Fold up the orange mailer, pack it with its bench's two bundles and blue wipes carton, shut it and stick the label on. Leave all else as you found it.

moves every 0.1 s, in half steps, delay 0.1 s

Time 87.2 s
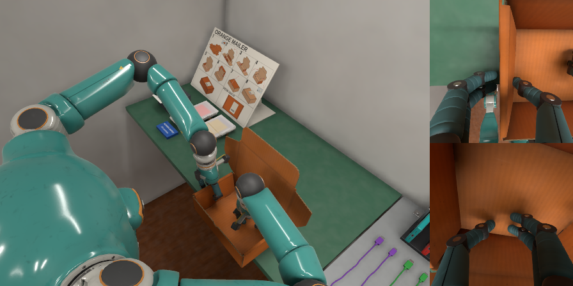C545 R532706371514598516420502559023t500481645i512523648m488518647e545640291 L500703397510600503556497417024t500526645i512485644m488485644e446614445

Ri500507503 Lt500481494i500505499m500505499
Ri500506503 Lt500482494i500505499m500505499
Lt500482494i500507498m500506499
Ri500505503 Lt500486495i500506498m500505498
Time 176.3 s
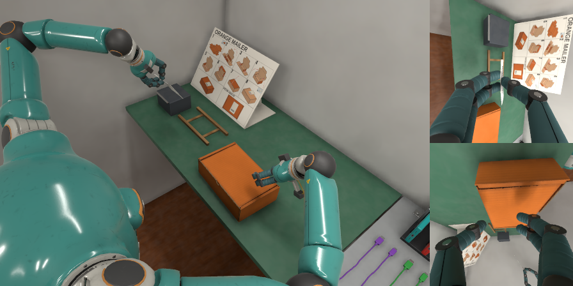C545 R542677397464577553418500443052t500465645i512534647m488534647e545642294 L452641473531580551565443550000t500507645i512493646m488495646e360598450

L475488516
L477492515e483526505
L482494513e487534508
L484498514e490540511
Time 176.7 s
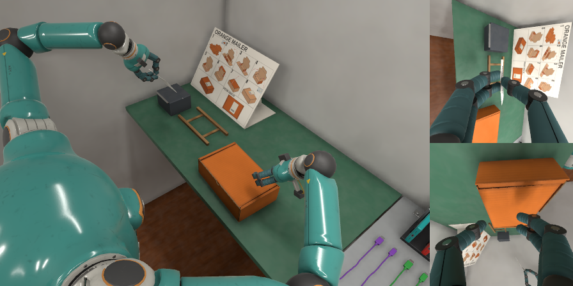C545 R542676397464577553418500443052t500465645i512534647m488534647e545642294 L446639476530580551565443550000t500507645i512493646m488495646e355603450

L488504512e496544514
L494508511e502542514
L502518511502498500500e508534513
L511526510502494498500e512522512
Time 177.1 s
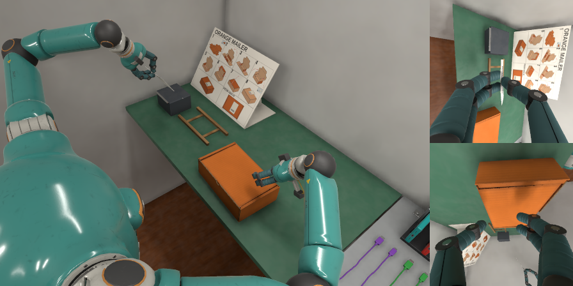C545 R542676397464577553418500443052t500465645i512534647m488534647e545642294 L444640479531580551565443550000t500507645i512493646m488495646e354613453

L517528507500492500500e516504511
L520522503500494500500e519490507
L518520499500496500500e519500509
L521516497e522514514
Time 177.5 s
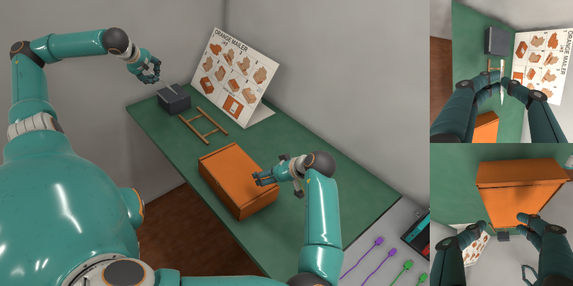C545 R542677397464577553418500443052t500465645i512534647m488534647e545642294 L447645480528580553563443553000t500507645i512493646m488495646e358614455

L525516496500498498500
L532524493500496500500
L541524486e555538525
L552524482e561536524
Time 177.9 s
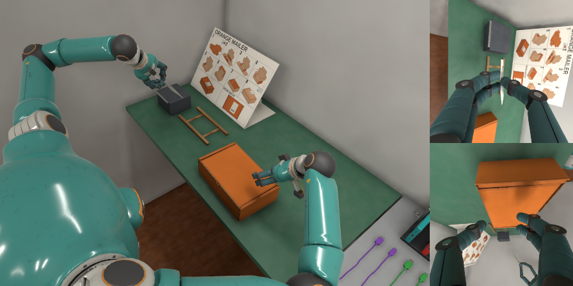C545 R542676397464577553418500443052t500465645i512534647m488534647e545642294 L453649479527580554562443554000t500507645i512493646m488495646e365620459

L561524475500500498500e569532521
L566522468e576524518
L569514463500502498500e581512513
L570512457500506500500e580504509
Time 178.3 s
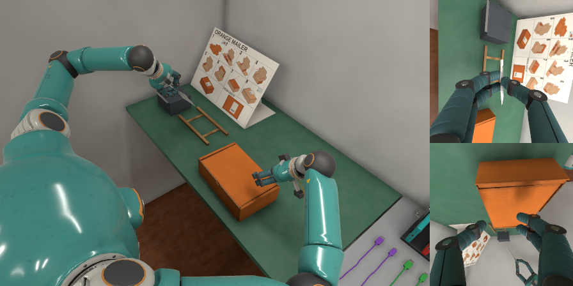C545 R542676397464577553418500443052t500465645i512534647m488534647e544642294 L466654473528580554561442554000t500507645i512493646m488495646e381627464

L570508453500506500500e580494505
L568504452500506498500e577486500
L567500450500508498500e574480496
L561496451500506500500e568474493
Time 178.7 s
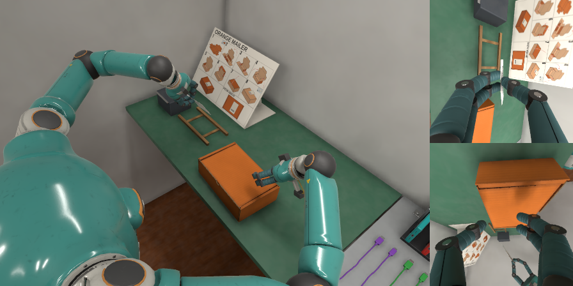C545 R542677397464577553418500443052t500465645i512534647m488534647e545642294 L482656463530579553563442551000t500507645i512493646m488495646e399626465

L557494450500506500500e567470488
L552494454498506500500e557466487
L548490455498506498500e549462486
L541486460500506498500e543462485
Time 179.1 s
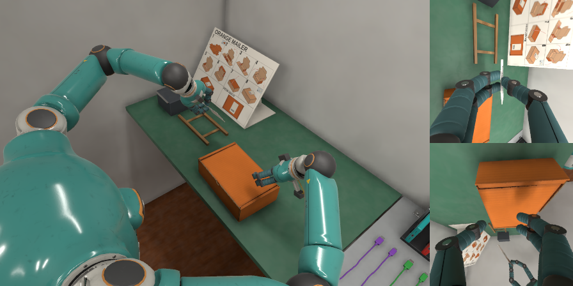C545 R542677397464577553418500443052t500465645i512534647m488534647e545642294 L495655452532579552566442548000t500507645i512493646m488495646e413619462

L534486463e539464484
L531486469500502500500e533462483
L529484472500504500500e527460482
L524486478e523466483
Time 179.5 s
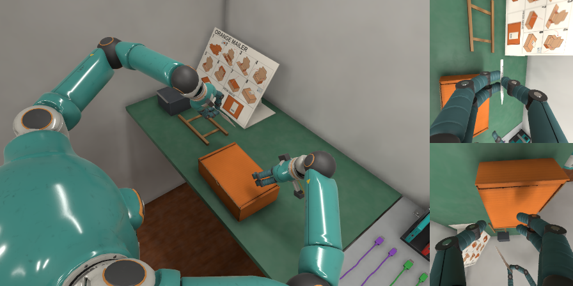C545 R542676397464577553418500443052t500465645i512534647m488534647e545642294 L503652444534579551567441546000t500507645i512493646m488495646e422611458

L519488481e518474487
L517486484e514476488
L512488486e512476488
L510490489e508480491
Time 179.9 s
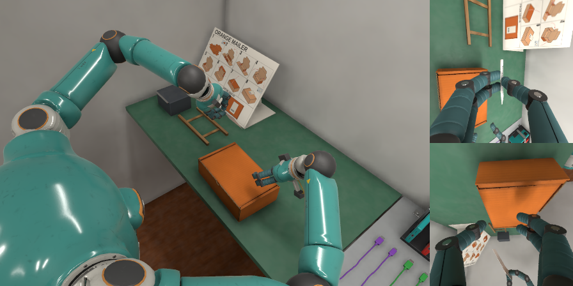C545 R542676397464577553418500443052t500465645i512534647m488534647e545642294 L507649439535579551567441545000t500507645i512493646m488495646e427604455

L507490493e505484493
L507492495e503486494
hold
L502498498
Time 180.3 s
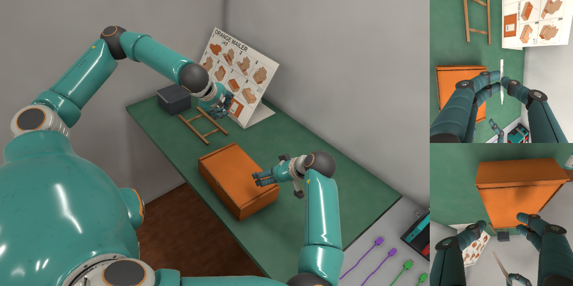C545 R542676397464577553418500443052t500465645i512534647m488534647e545642294 L509647438535579551567441545000t500507645i512493646m488495646e429600453

hold
hold
hold
L510518465501500496500
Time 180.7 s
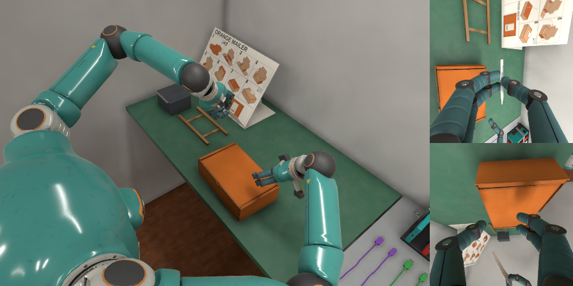C545 R542676397464577553418500443052t500465645i512534647m488534647e545642294 L510647437535579551567441545000t500507645i512493646m488495646e429600453

L521538432503502494500
L527544419505502493500
L527542419505500493500i500507497m500506498
L523542421503500492500
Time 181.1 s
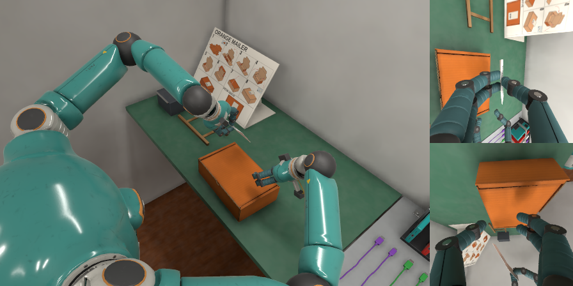C545 R542676397464577553418500443052t500465645i512534647m488534647e545642294 L513653425538576552565438543000t500507645i512493646m488495646e438603448

L523546423503500492500
L519558430506500491500
L515564442508500489500
L507540467
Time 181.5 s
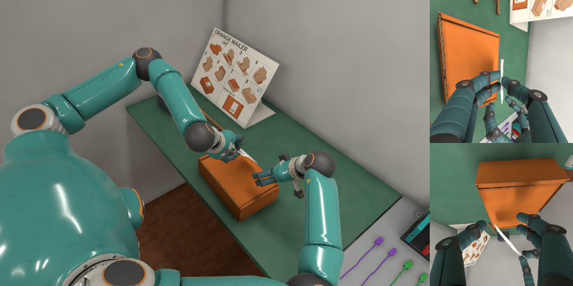C545 R542676397464577553418500443052t500465645i512534647m488534647e545642294 L518666407544571555560431540000t500507645i512493645m488494646e452609438

L502512490500502498500
hold
R500500500
L502502500
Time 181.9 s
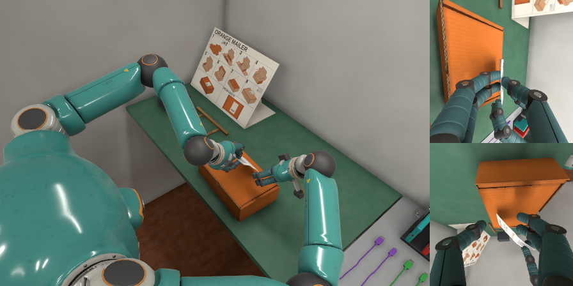C545 R542676397464577553418500443052t500465645i512534647m488534647e545642294 L519669404546569556559429539000t500507645i512493645m488494646e456612435

L503510505500506500500
L503520507500512500500e490502513
L501526506500510500500
R497500504 L500526502
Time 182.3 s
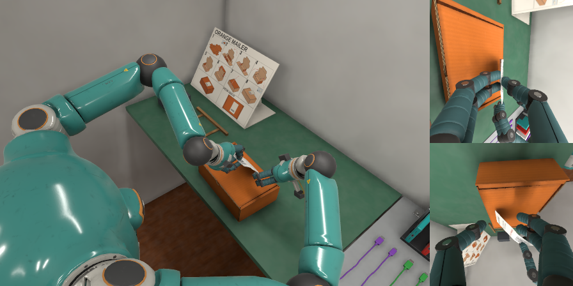C545 R542676397464577553418500443052t500465645i512534647m488534647e545642294 L520671405548569554561430536000t500507645i512493645m488494646e455613437

R491506517502500502500 L495528495
R484516534504502503500 L487532490
R481518542504504503500 L482534489
R479518541 L484532489
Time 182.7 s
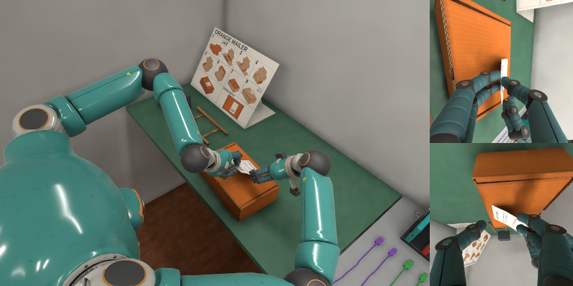C545 R540679402463575554417500444052t500465645i512534647m488534647e544644297 L518679404549569553562430535000t500507645i512493645m488494646e455616437

R478518539502502500500 L485528492
R476520539 L489528494
R476522539 L493526495
R476522535 L493524495
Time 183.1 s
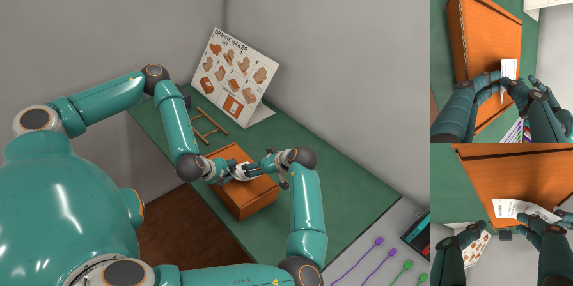C545 R535683411463575555416500445052t500465645i512534647m488534647e542647304 L515685402549569553562429535000t500507645i512493645m488494646e456621436

R484520522 L495514495
R495518507 L498504498
R498520502
R500520502
